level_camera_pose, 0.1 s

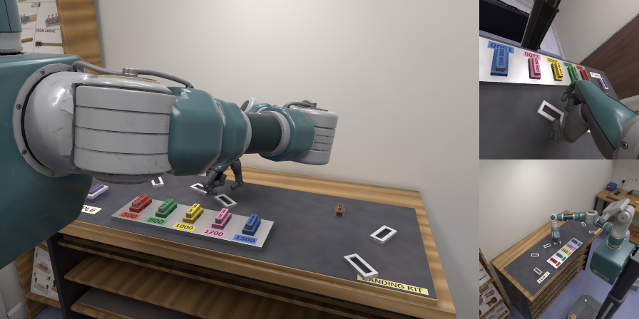R -35 414 835, 0 100 0, -82 0 -57, 26, tips 16 19 107, 16 75 107, 6 44 75, -10 40 66, -21 39 60. Base. Camera 456, 0 36 93, 100 -1 0
R491604459500600500418500443026t500500500i500500500m500500500r500500500l500500500 B500500500

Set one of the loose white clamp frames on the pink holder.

R491609459500600500418500443026i500500501m500499499r499500500
